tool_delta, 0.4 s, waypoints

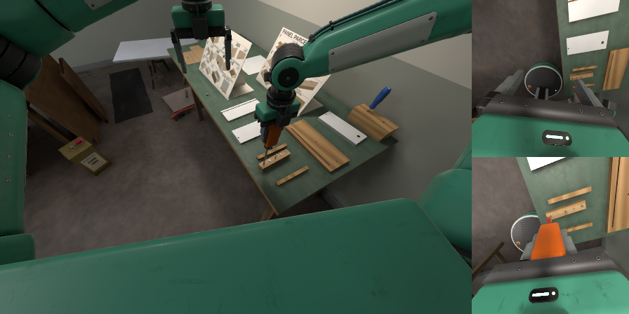R 111 375 342, 1 100 0, 92 0 38, 42. L -83 218 456, 0 100 0, 99 0 16, 110. Base. Head -9 55. Camera 581, 0 83 56, 100 0 0

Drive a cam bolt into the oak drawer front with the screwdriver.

R498502501500501501490 L500500500500500500500 B500500500
